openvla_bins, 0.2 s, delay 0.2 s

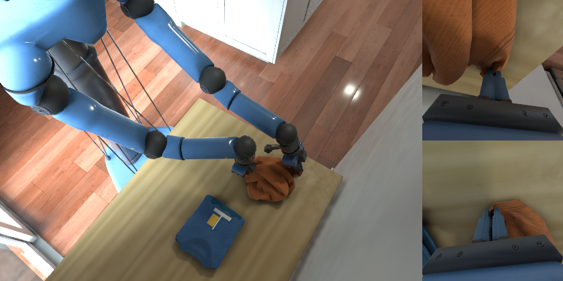R 124 126 1189, 6 46 89, 52 -77 37, 9. L 341 106 1182, 39 57 72, 43 -81 41, 4. Base. Camera 1135, -5 -46 -89

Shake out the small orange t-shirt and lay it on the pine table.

127 124 120 128 129 128 23 128 124 120 128 128 128 0 128 128 128
